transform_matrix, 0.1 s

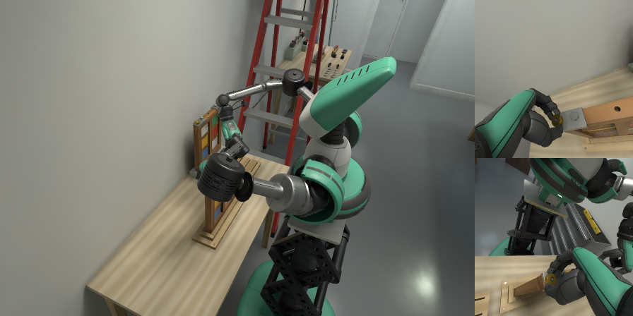R 404 -113 341, 1 0 -100, -80 60 -1, 17, tips 15 29 124, 24 61 125, 6 62 126, -10 40 59, -21 40 53. L 398 123 340, 0 0 -100, -94 -33 0, 17, tips 16 -30 124, 24 -63 125, 5 -61 125, -10 -41 58, -21 -40 53. Base. Camera -33 886 1158, 30 -72 -62, -90 -43 5
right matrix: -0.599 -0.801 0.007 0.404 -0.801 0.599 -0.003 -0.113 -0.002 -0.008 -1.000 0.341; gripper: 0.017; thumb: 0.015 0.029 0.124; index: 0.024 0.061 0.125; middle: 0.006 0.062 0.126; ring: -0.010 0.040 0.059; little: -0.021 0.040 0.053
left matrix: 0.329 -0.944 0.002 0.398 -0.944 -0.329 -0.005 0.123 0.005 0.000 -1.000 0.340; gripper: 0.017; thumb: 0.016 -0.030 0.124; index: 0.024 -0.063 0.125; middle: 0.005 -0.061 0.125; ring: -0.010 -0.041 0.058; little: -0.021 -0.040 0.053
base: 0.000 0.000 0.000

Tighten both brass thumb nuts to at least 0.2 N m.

right matrix: -0.893 -0.449 0.005 0.403 -0.449 0.893 0.003 -0.113 -0.006 0.000 -1.000 0.341; gripper: 0.003; thumb: 0.018 0.049 0.118; index: 0.022 0.052 0.122; middle: 0.005 0.051 0.121; ring: -0.010 0.041 0.057; little: -0.021 0.040 0.052
left matrix: -0.114 -0.993 -0.001 0.398 -0.993 0.114 -0.005 0.123 0.005 0.000 -1.000 0.339; gripper: 0.003; thumb: 0.017 -0.048 0.118; index: 0.022 -0.053 0.122; middle: 0.005 -0.052 0.121; ring: -0.010 -0.042 0.056; little: -0.021 -0.041 0.052
